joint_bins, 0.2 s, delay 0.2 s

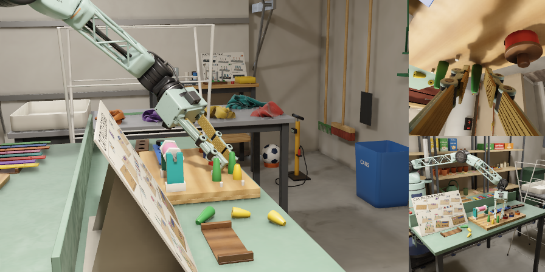R joints -32 75 52 -58 61 115, 1077 360 65, 49 -58 -66, 76 65 -1, 32. Torso joints 228. Base. Camera 793 -897 396, 18 96 -20, 98 -18 -2

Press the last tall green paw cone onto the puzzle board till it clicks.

135 111 145 146 116 143 66 128 128 128 128
